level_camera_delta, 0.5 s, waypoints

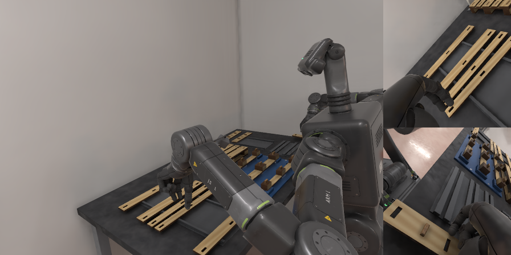R 608 482 1292, 0 100 0, -68 0 -73, 19, tips 17 23 107, 17 69 108, 7 43 65, -10 41 58, -21 40 52. L -58 373 612, 0 100 0, 53 0 -85, 41, tips 15 -19 125, 24 -75 126, 6 -75 126, -10 -40 66, -21 -39 60. Base. Camera 502, -2 27 96, 100 8 0

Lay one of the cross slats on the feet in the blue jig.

R418472436500501500485t500505498i501494498m500501499r500501499l500502499 L500500500500500500501t500500500i500500500m500500500r500500500l500500500 B500500500
